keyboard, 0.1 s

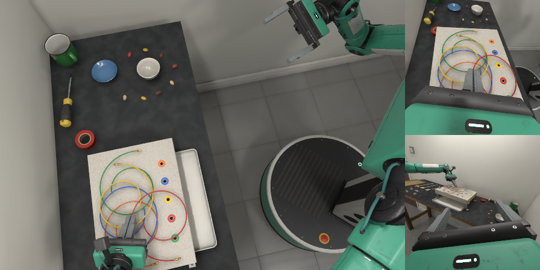R 204 672 496, -83 7 -55, -54 -34 77, 110. L -186 802 39, 1 65 76, 100 0 -2, 1. Camera 1746, 0 95 32, 100 0 0

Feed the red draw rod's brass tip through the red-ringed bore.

L> x1
